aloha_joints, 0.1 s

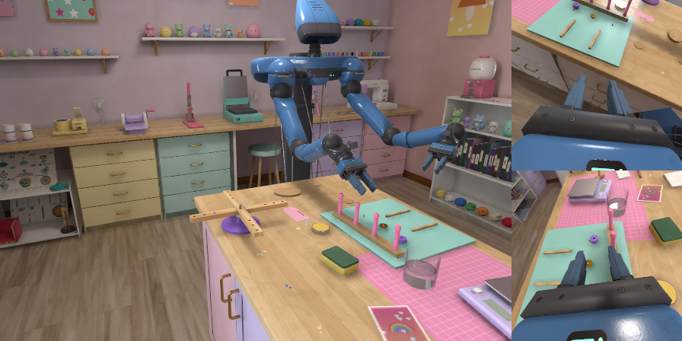R joints 5 45 71 14 -60 165, 848 -241 149, 84 13 -53, 16 -99 0, 42. L joints 13 48 64 55 -99 111, 723 179 130, 25 -77 -59, -95 -31 0, 40. Torso joints 511. Base. Camera 1726 -979 594, -88 33 -33, 35 94 -1
[0.226, 0.836, 1.113, 0.953, -1.722, 1.929, 0.43, 0.095, 0.780, 1.242, 0.249, -1.039, 2.881, 0.45, 0.511, 0.000, 0.000, 0.000]

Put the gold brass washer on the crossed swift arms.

[0.225, 0.836, 1.113, 0.953, -1.722, 1.929, 0.43, 0.044, 0.813, 1.072, 0.238, -0.898, 2.878, 0.45, 0.511, 0.000, 0.000, 0.000]
